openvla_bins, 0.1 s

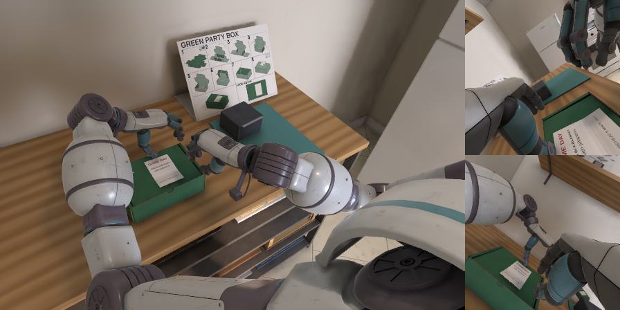R -88 18 839, -43 36 83, -59 -81 4, 20, tips 21 38 153, 30 78 154, 5 78 154. L -205 -34 958, 19 54 82, -78 59 -21, 72, tips 21 -11 153, 29 -104 154, 6 -104 154. Base. Camera 1650, 9 -70 -71

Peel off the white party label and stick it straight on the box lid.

128 128 128 128 128 128 44 128 128 128 128 128 128 128 128 128 132 132 124 128 128 128 157 128 128 128 128 128 128 128 128 128 128 128 128
